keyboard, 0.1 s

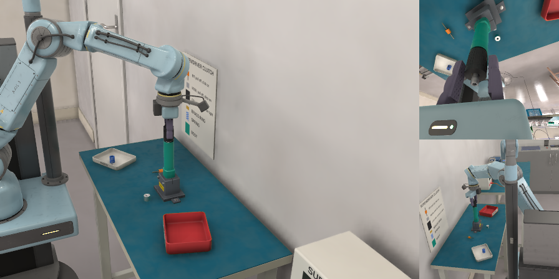R -96 469 1075, -1 100 1, 20 1 -98, 37. Base. Camera 669, 1 41 91, 100 -3 0

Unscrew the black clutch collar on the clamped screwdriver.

> a2 w1 e11
